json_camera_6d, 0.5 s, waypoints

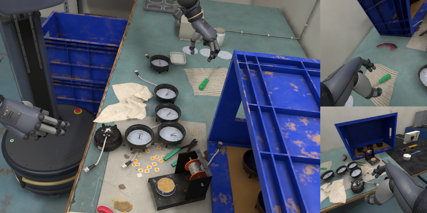R -281 36 773, 37 18 91, 79 46 -41, 62, tips 15 8 125, 24 86 125, 6 85 125, -10 40 66, -21 39 60. L 160 -202 1134, -9 74 67, -87 -38 31, 58, tips 15 -10 124, 24 -83 125, 6 -84 125, -10 -40 66, -22 -39 59. Camera 743, 9 -74 -67
{"right": {"position": [-0.281, 0.036, 0.773], "rotation": [0.494, -0.869, -0.030, 0.788, 0.461, -0.408], "gripper": 0.062, "thumb": [0.015, 0.008, 0.125], "index": [0.024, 0.086, 0.125], "middle": [0.006, 0.085, 0.125], "ring": [-0.010, 0.040, 0.066], "little": [-0.021, 0.039, 0.060]}, "left": {"position": [0.160, -0.202, 1.134], "rotation": [-0.485, 0.554, -0.676, -0.870, -0.381, 0.312], "gripper": 0.058, "thumb": [0.015, -0.010, 0.124], "index": [0.024, -0.083, 0.125], "middle": [0.006, -0.084, 0.125], "ring": [-0.010, -0.040, 0.066], "little": [-0.022, -0.039, 0.059]}}

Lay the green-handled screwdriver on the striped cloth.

{"right": {"position": [-0.280, 0.037, 0.773], "rotation": [0.492, -0.870, -0.034, 0.787, 0.461, -0.409], "gripper": 0.062, "thumb": [0.015, 0.008, 0.124], "index": [0.024, 0.086, 0.125], "middle": [0.006, 0.085, 0.125], "ring": [-0.010, 0.040, 0.067], "little": [-0.021, 0.039, 0.059]}, "left": {"position": [0.159, -0.207, 1.130], "rotation": [-0.485, 0.554, -0.677, -0.870, -0.384, 0.309], "gripper": 0.062, "thumb": [0.015, -0.008, 0.124], "index": [0.024, -0.085, 0.125], "middle": [0.006, -0.086, 0.125], "ring": [-0.010, -0.040, 0.066], "little": [-0.021, -0.039, 0.059]}}
